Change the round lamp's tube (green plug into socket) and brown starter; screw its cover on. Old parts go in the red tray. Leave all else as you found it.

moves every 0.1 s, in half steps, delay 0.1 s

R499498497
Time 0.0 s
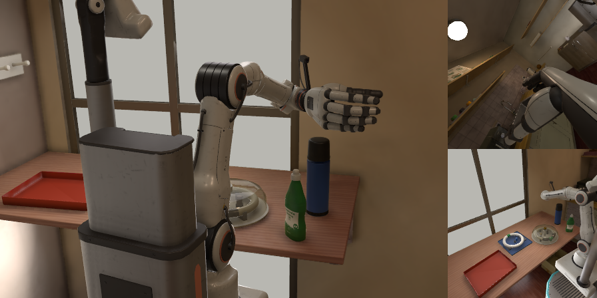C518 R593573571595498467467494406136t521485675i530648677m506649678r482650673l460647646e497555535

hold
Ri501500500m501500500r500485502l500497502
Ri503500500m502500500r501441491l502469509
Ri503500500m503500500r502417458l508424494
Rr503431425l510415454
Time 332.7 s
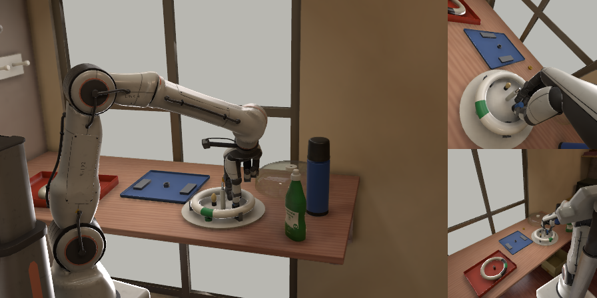C518 R504649600500600500497500600009t521549676i534577678m509581678r486557593l470555584e421552524

R498500499499558497500t502519494r500500496l501501496
R496500498501558498500i498492497r500500496l501501497
R496500498501556498500t502518494r500501496l501501497
R498500499499550497500r500501496l500501497
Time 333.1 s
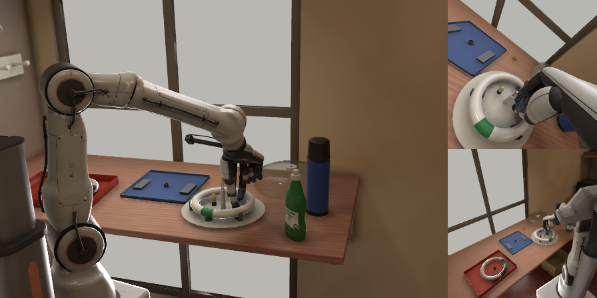C518 R504649600499600501539500592006t521551676i534578677m509581678r486557587l470557579e410551519

R496500498498546499500i498491497r500501496l500501497
R496500498498544499500
R498502499499540497500r500501496l500501497
R498502499499538497500
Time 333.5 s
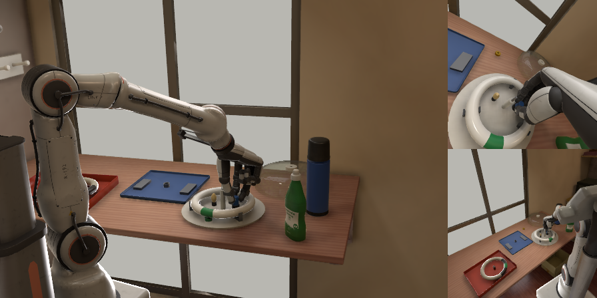C518 R504649600499600501568500573006t522552676i534578678m509581678r486558583l470558575e405551516

R496502498498538499500
R498502499498538499500r499502498l500501498
R498502499498538499500
R499500497498528499500
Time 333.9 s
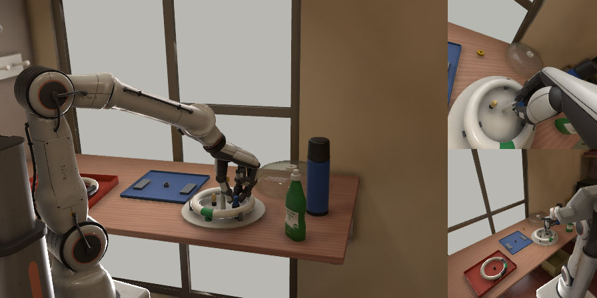C518 R504649600500600502586499551006t522552676i534578678m509581678r486560580l469560572e404551514

hold
hold
Rt501516495i498492497m500490496r500501500
Rt500507498i499496499m500496498
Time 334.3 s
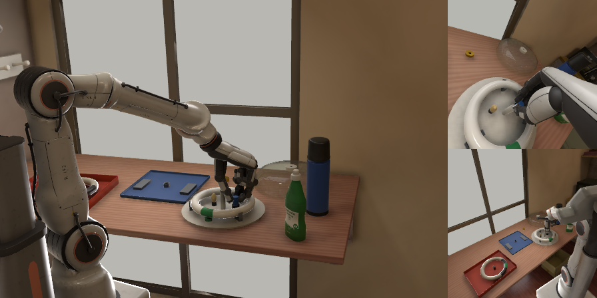C518 R504649600500600501590499544007t522551676i534578678m509581678r486560579l469560572e405551514

Rt500499500i500501500m499500500r500499500
R499500497500496500500m500501500r500499500
R499500497499482502500t500498500i500502500m500501500
R499500497499468502500t500498500i500502500m500502500
R498500499500462500500t500498500
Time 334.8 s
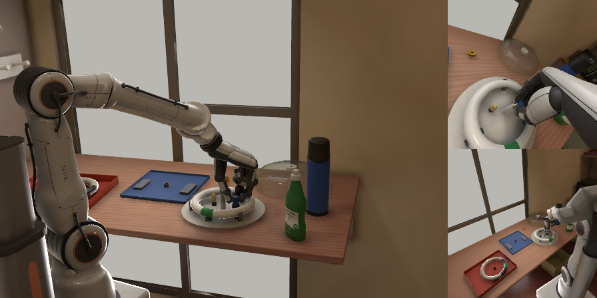C518 R504649600500600501586500552011t522549676i534581678m509583678r486560580l469560572e404551514

R498500499502462501500t500499500m500502500
R500500500502462501500t500501500i499500500
R501500498502460501500i499500499m500501499
R501498498502460501500
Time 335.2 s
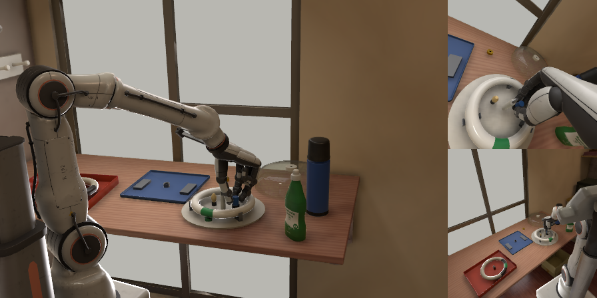C518 R504649600500600500567500574013t522549676i534582678m508585678r486560580l469560572e406551516

R500498500502460501500
R500498500502456501500i501500500l499500500
R500498500502448501500i501502501m500500501r500499502l500499502
R503498499501442503500t500499500i500503501r500499506l500498505
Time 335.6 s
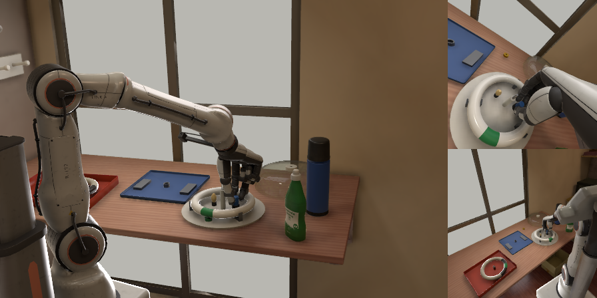C518 R504649600501600501540499592013t522549676i534582677m508585677r486560580l468560572e412551520

R503498499499436502500r500499505l500499505
R503498499499428502500l500500504
R501500498501434503500r500500503l501500502
R501500498501462503500
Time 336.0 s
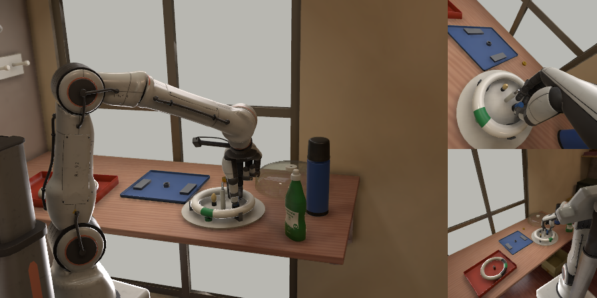C518 R505649600501600500491500600016t522548676i534585678m508585678r486558585l468558578e425553526

Rt499500500r500500503l501499501
Rr500499502l501499501
Rt499501500
Rt500504501i500495500m501495500r500499506l501498506
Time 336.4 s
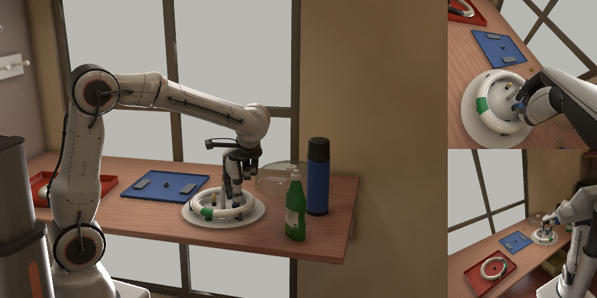C518 R505649600500600501481500598016t521548676i534585678m508585678r486558588l469557579e427553526

Ri500494500
Rt500499500i500494500m500494500
R498500499500502500500t500499499i500494499m500499499
Rt500505498i500498499m500497498
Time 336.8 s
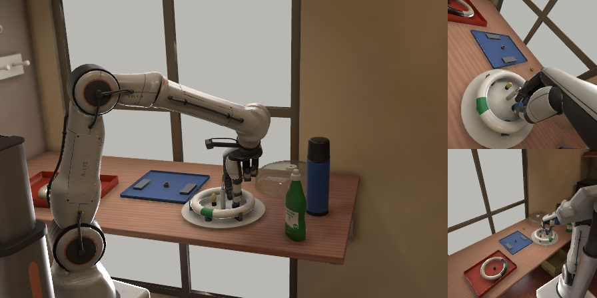C518 R505649600500600500481500598011t521548677i534579679m509581679r486557594l470555585e427553526

Rt501514496i499496498m500495497r500500497l500500498
R498500499500510500500t502521494i498494497m499491496r500500496l501500496
R498500499500530500500t501517496i498494498m499492497r500500496l501501496
R498500499500548500500t501517495m499492497r500500496l501501496
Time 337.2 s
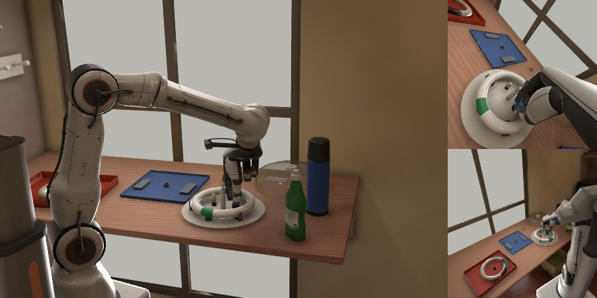C518 R505649600500600500488500599007t521551676i534578678m509581678r486557591l470555582e424553525

R497500501500556500500t502518494i498492497m500491496r500500496l501501496
R497500501499558497500t502520494i498491497m500490496r500500496
R497502501499558497500t502521493m499489495r500501496l500501497
R498502499501556498500r500501496l500501497
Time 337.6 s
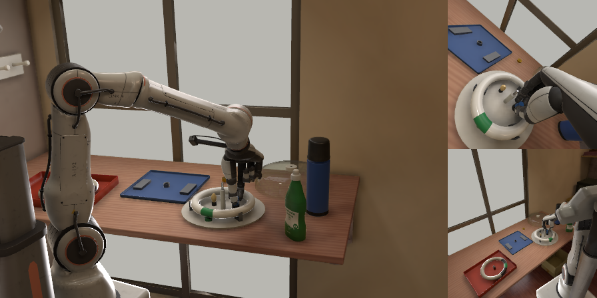C518 R504649600499600500529500596007t521551677i533578678m509581678r486557586l470557577e413551520

R498502499501550498500m499489495r499501496l500501497
R498502499499546497500
R498502499496544498500r499501497l500501498
R498504499498540499500
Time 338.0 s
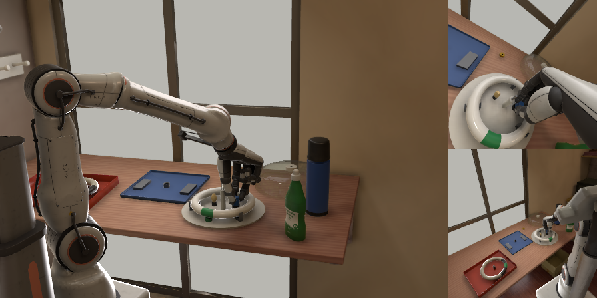C518 R504649600499600501562499578006t520552676i533578678m509581678r486558582l470558574e406551516

R499504497498538499500
R499504497498540499500r500502499l500501499
R499504497498540499500
R501502498498538499500t507520494m499487495r500502499
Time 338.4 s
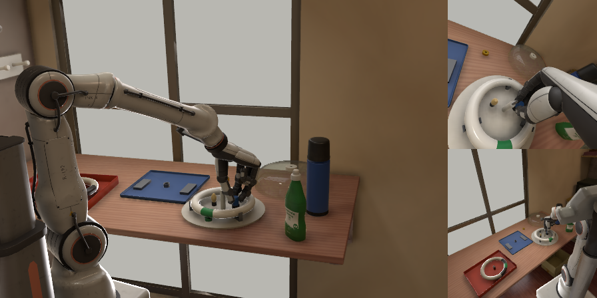C518 R504649600499600502582500557006t518552676i533577678m509582678r486559580l469559572e404551514

R501502498498526499500
R502502496498512499500
Rt510520494m500486494
R501500498500500500500
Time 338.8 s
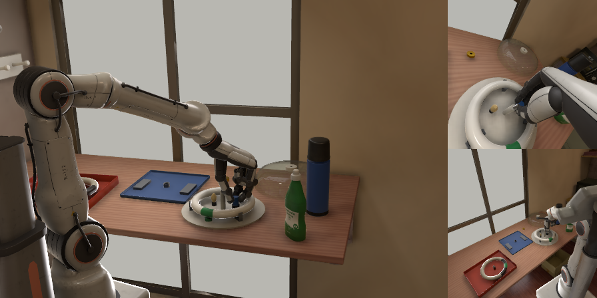C518 R504649600500600502590499544005t517553676i533576677m508583679r486560579l469560572e404551514

hold
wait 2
Rt511520493i498493497m499485493
Rt511519494m499486493
Rt505509498i499497499m499493497
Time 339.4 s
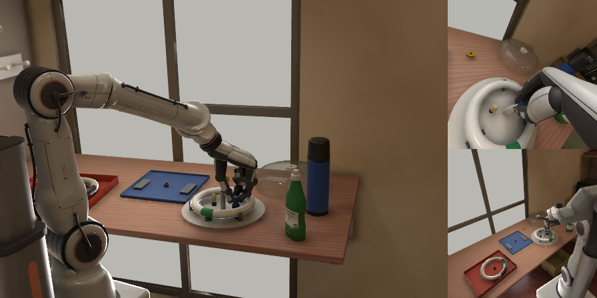C518 R504649600500600502590499544007t516551677i534576678m509584680r486560579l469560572e404551514

Rt499500500i500500501m500500501
Rt500499500i500501500m500501500
Rt500499500i500502500m500502500
Rt501498499i500503499m500502499
Rt501497500i500504500m500503500
Rt503494500i500510500m500505499r500497504l500499502
R500498500t503496500i500510500m500503499r500497509l501497507
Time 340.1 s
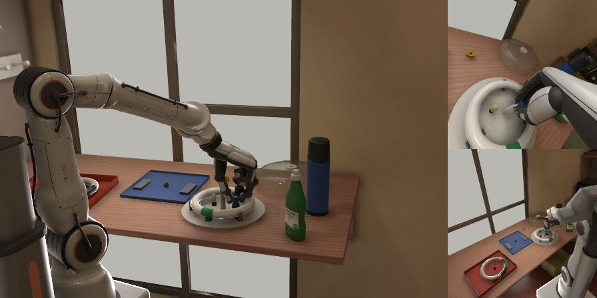C518 R504649600500600502590499544014t517548676i534580677m509587679r486560579l469560572e404551514

Rt503498500m500500499r500497509l501498505
Ri500501501r500499504l501498507
Rr500500503l501499506
Rt501500500r500500503
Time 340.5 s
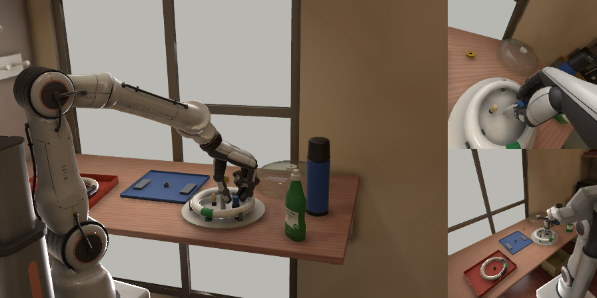C518 R504649600500600502590499544021t520545676i534588678m509588678r486557588l469556580e404551514

hold
Rr500500503l500500502
hold
R500494500500492500500
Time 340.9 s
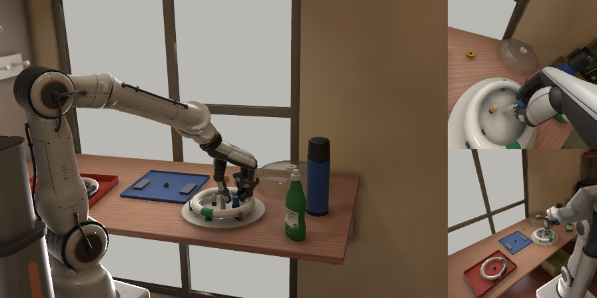C518 R504649600500600502590499544021t521545676i534587678m509588678r486557593l470556585e404551514

R498484499500478500500
R498474499500468500500r500500501
R500472500500464500500
R502472501500464500500
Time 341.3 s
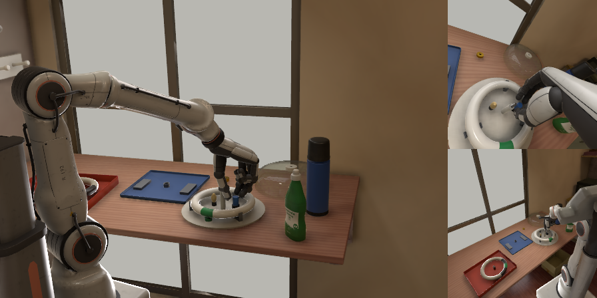C518 R504645600500600501579499562021t521545676i534587678m509588678r486557594l469556585e403552514

R500472500501464503500
R500470500501464503500
R500468500502464501500
R500468500500464500500
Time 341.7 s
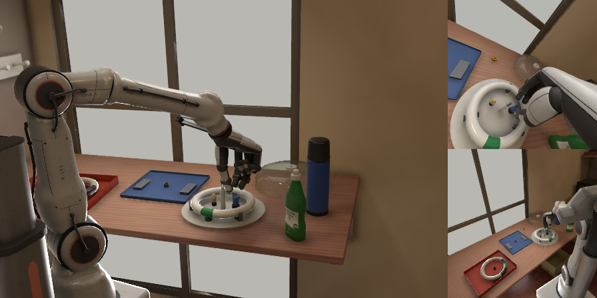C518 R504638600500600501559500581021t521545676i534587678m509588678r486557594l470556585e404551515

R501468498500464500500
R500468500501464503500
R500466500501466503500
R500474500499474502500
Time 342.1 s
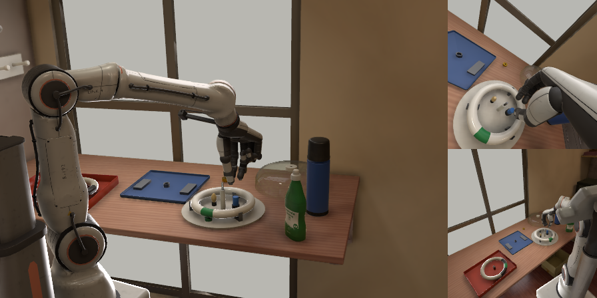C518 R504631600500600500535499594021t521545676i534587678m509588678r486557594l470556585e408551517

R500488500499488502500
hold
hold
Ri500501500
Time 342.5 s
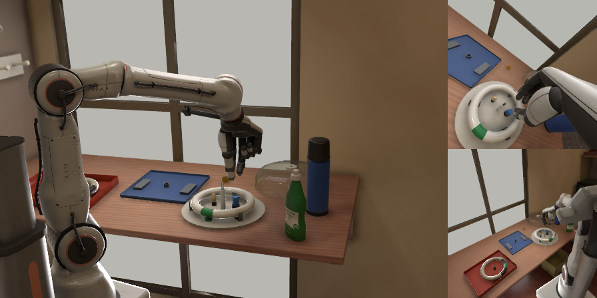C518 R504630601500600500530500595021t521545676i534587678m509588678r486557594l470556585e409551518

Rt500493502i500511502m499494496
Rt500473504i498531504m498478477
Rt500457502i492547501m499475453
Rt501454498i493544496m500484447
Rt500465495i492529494m502496460
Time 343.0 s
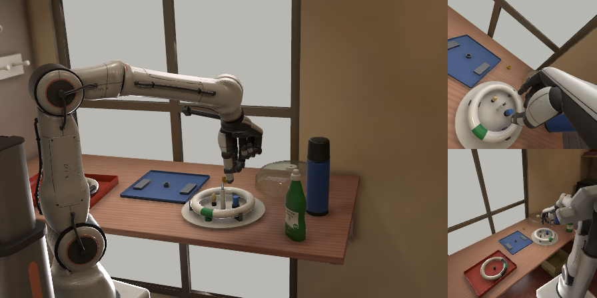C518 R504630600500600500530500595063t521511680i529628682m507562639r486557594l470556585e409551518

Ri494513496m501499480
Rt500492498m501499491
Rm500501494
hold
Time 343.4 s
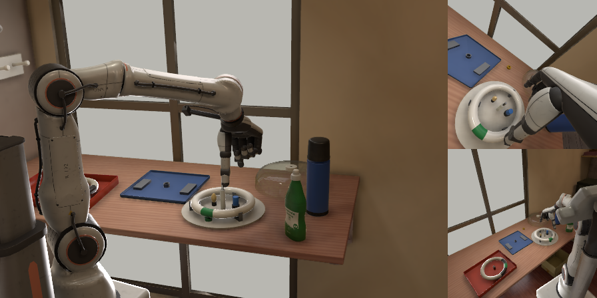C518 R504630600500600500530500595098t521485675i522648676m509560609r486557594l470556585e409551518

hold
Rm500500499
hold
R505500504500500496500t500503501i500491502
R521500522501504483500t500509502i500485502
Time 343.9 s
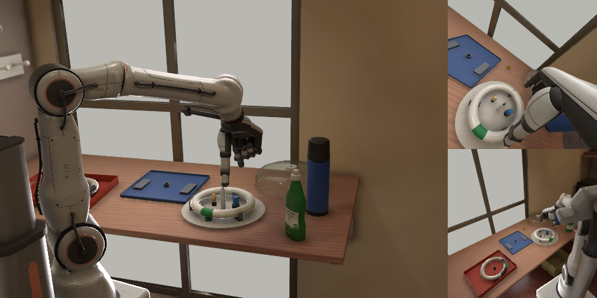C518 R504630601501600500531500595097t521485675i522645677m509562606r486557594l470556585e409551518

R537500541501508470500t500511501i500485501
R544500551502510464500t500512500i500489499
R548500557505510463500t500510500i500490500
R555500562506512466500t500511500i500488500
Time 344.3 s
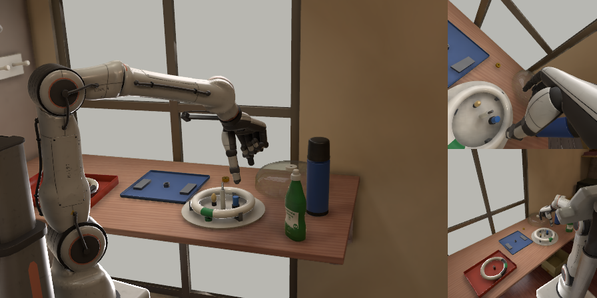C518 R515630611523597500536491593073t522500677i522627678m509562606r486557594l470556585e410551519

R561500566507512468500t500512500i500487500
R568498571508512475500t500510500i500489497
R572496573509512484500t500510500i500488487
R573496574508512497500t500510499i501487479
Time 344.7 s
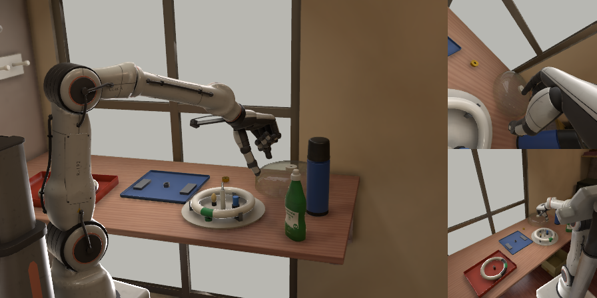C518 R530630626538592500543482588051t522513677i522609673m509562606r486557594l470556585e420552527

R576496573506512507500t500510495i501493485
R576494568506514518500t500509490i501497492
R573496565505514524500t501509483
R564502555506512528500
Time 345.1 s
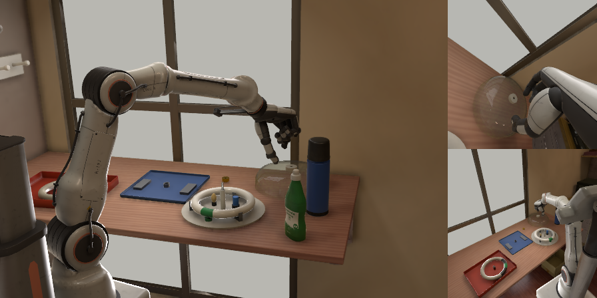C518 R545629641526597500554486583033t522527666i523601657m509562606r486557594l470556585e438560543

R552516541504510532500t500504490
R535532525502510531500t499502498i500499499
R519544512503510529500t500503501i501496499m500500498r500501498l501500498
R507528503502506516500t501501498i500501500m500501500r500501500l501500500
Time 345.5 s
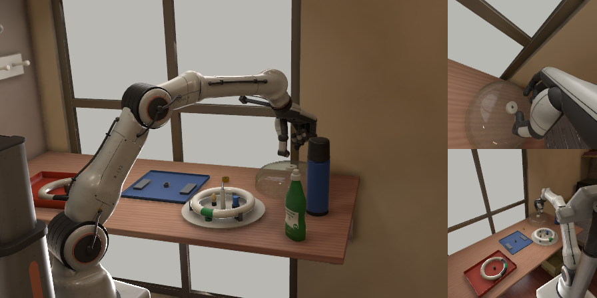C518 R552637647502600499561499579028t522531658i524599656m509562605r486557593l470556585e454572554

R503506499502502505500m500500501
Rt501500497i500502501m500500501r500500501
hold
R498504499
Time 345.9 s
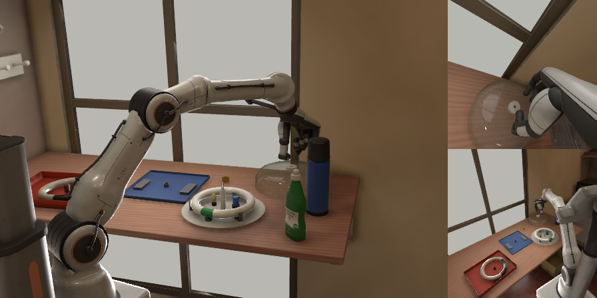C518 R553638647499600500562500578028t523532655i524601657m509562606r486557594l470556585e455573554

R496520498
R496534498
R498534499
R498526499499500497500
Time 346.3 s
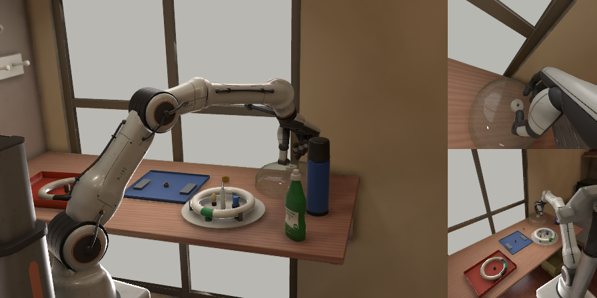C518 R552644647500600500562500578028t524532655i524601657m509562606r486557594l470556585e455573554

R498518499
R498510499
R498504499
hold
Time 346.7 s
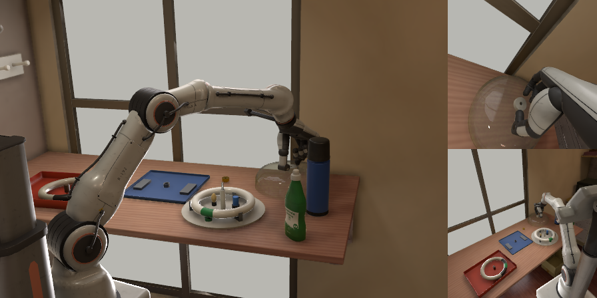C518 R553647647500600500562500578028t524532655i524601657m509562606r486557594l470556585e455573554

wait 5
R498496499
hold
hold
hold
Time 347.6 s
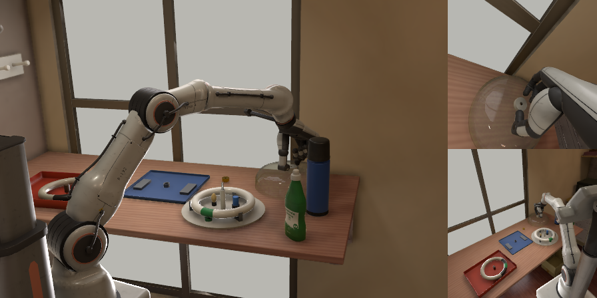C518 R552647648500600500562500578028t524532655i524601657m509562606r486557594l470556585e455573554

hold
R499504497
R499508497
R498510499
R498498499
Ri499501500
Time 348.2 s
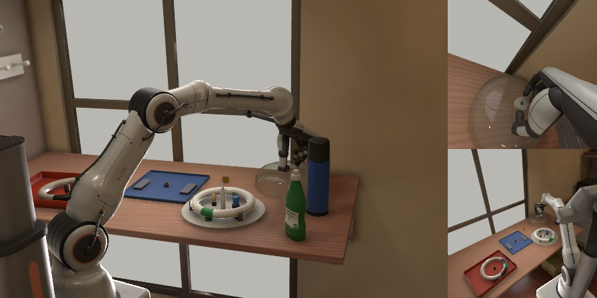C518 R553648648501600500562500578027t524532655i524600656m509562606r486557594l470556585e455573554

hold
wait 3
Rt500505499i500498500
Rt501507499i501495500
Rt501506500
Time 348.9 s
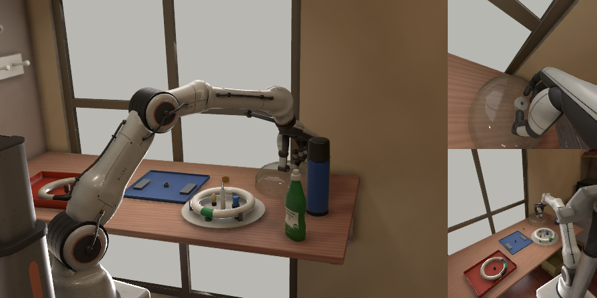C518 R552648648500600500562500578025t524535654i523600656m509562606r486557594l470556585e455573554

Rt500501500i500495500
Rt499497500i500495500
Ri500495500
Rt500498500i501495500
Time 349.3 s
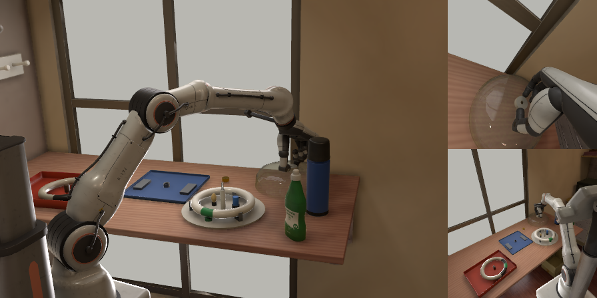C518 R552648648500600500562500578020t523537654i524594656m509562605r486557594l470556585e455573554

Rt501504499i501498499m500500499r500500499l500500499
Rt501509498i501495497m500500496r500500496l500500496
Rt501513496i501491495m500500495
Rt501512496i501490495m500500495r500500496l501500496
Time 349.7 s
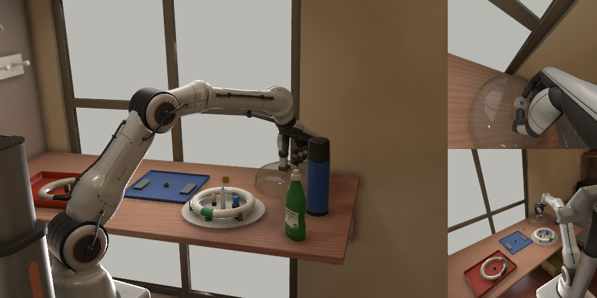C518 R552648648500600500562500578016t524539654i525591655m509562603r486557591l470556582e455573554

R498498499t501513497i502488496m500500495r500500496l501501496
R498500499m500500496r500500496
Ri502487495m500500496r500501496l500501497
R498504499t501513496m500500496r499501496l500501497
